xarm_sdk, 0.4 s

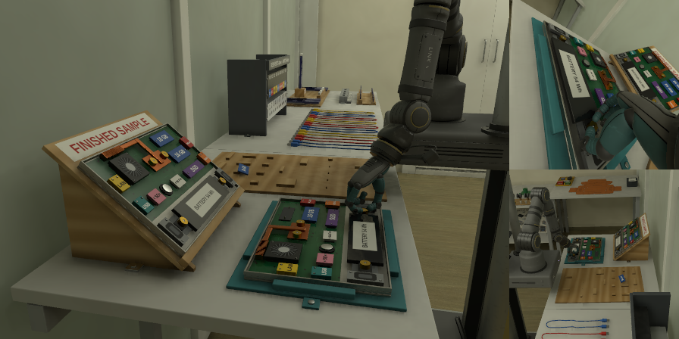R 227 346 782, 0 1 -100, 82 57 0, 5, tips 14 26 90, 15 50 90, 6 37 61. Base. Camera 254 1166 1124, 22 -93 -30, -97 -23 -1
arm.set_servo_cartesian([227.3, 345.5, 782.1, -180.0, -0.4, 125.0])
arm.set_gripper_position(50)
arm.move_thumb(14.4, 26.3, 89.6)
arm.move_index(15.2, 50.2, 90.2)
arm.move_middle(5.7, 37.0, 60.7)
base.move(0.0, 0.0, 0.0)

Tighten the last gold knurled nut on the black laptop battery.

arm.set_servo_cartesian([227.0, 345.4, 782.3, -179.8, -0.4, 125.0])
arm.set_gripper_position(85)
arm.move_thumb(14.5, 23.6, 90.3)
arm.move_index(15.3, 52.8, 90.9)
arm.move_middle(5.7, 37.0, 59.7)
